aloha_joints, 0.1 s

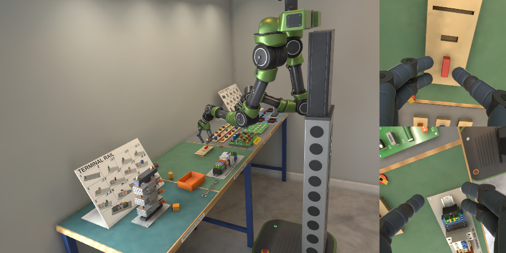R joints -31 -18 134 -28 -86 -140, 360 -113 183, 0 -1 -100, -97 26 0, 45, tips 0 -31 146, 12 31 147, -12 30 147. L joints -30 22 70 -22 -59 -144, 602 -38 79, 0 -1 -100, 100 1 0, 23, tips 0 20 145, 12 -20 147, -12 -20 147. Torso joints 737. Base. Camera -263 1554 779, 50 -81 -31, -86 -49 -10
[-0.525, 0.387, 1.227, -0.390, -1.023, -2.506, 0.18, 0.000, 0.020, 0.145, 0.012, -0.020, 0.147, -0.012, -0.020, 0.147, -0.534, -0.317, 2.341, -0.482, -1.502, -2.442, 0.36, 0.000, -0.031, 0.146, 0.012, 0.031, 0.147, -0.012, 0.030, 0.147, 0.737, 0.000, 0.000, 0.000]

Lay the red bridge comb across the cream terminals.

[-0.526, 0.388, 1.227, -0.390, -1.023, -2.506, 0.18, 0.000, 0.021, 0.145, 0.012, -0.020, 0.147, -0.012, -0.019, 0.147, -0.534, -0.318, 2.341, -0.482, -1.502, -2.442, 0.36, 0.000, -0.032, 0.145, 0.012, 0.031, 0.147, -0.012, 0.029, 0.146, 0.737, 0.000, 0.000, 0.000]
